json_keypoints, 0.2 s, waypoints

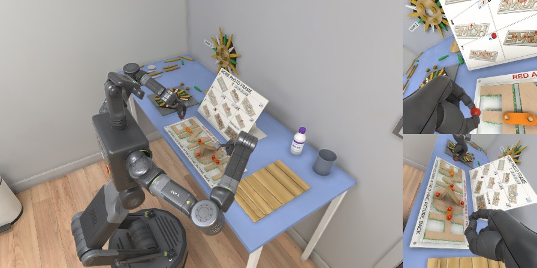R 403 -292 204, 0 0 -100, 42 91 0, 0, tips 33 78 94, 29 109 121, 5 40 64, -10 38 59, -22 38 55. L 417 232 91, 0 1 -100, -84 -55 -1, 4, tips 16 -34 124, 17 -59 126, 6 -45 63, -10 -43 56, -22 -42 51. Base. Camera -135 -930 1068, 38 65 -66, 86 -51 0
{"right": {"points": [402.6, -291.9, 323.9, 398.3, -300.7, 203.9, 406.8, -282.6, 204.0], "thumb": [32.5, 78.3, 94.1], "index": [29.3, 109.3, 121.2], "middle": [5.1, 40.2, 64.3], "ring": [-9.9, 37.6, 58.9], "little": [-22.0, 37.6, 54.6]}, "left": {"points": [416.6, 231.6, 211.1, 407.0, 225.9, 91.0, 426.8, 238.8, 91.1], "thumb": [16.0, -33.6, 124.0], "index": [17.2, -58.8, 125.8], "middle": [6.5, -45.5, 62.5], "ring": [-10.2, -42.9, 56.2], "little": [-21.8, -41.5, 50.9]}, "base": [0.0, 0.0, 0.000]}

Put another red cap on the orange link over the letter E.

{"right": {"points": [402.7, -292.2, 323.9, 398.4, -300.9, 203.9, 406.9, -282.8, 203.9], "thumb": [33.2, 77.7, 93.9], "index": [29.5, 108.8, 121.5], "middle": [5.1, 40.3, 64.2], "ring": [-9.9, 37.4, 59.1], "little": [-21.8, 37.6, 54.6]}, "left": {"points": [423.2, 192.6, 205.7, 414.5, 187.7, 85.7, 431.6, 198.1, 85.7], "thumb": [18.2, -48.7, 119.0], "index": [18.2, -44.3, 120.4], "middle": [6.4, -45.1, 62.8], "ring": [-10.3, -43.1, 56.0], "little": [-21.4, -41.5, 50.8]}, "base": [0.0, -0.1, 0.000]}
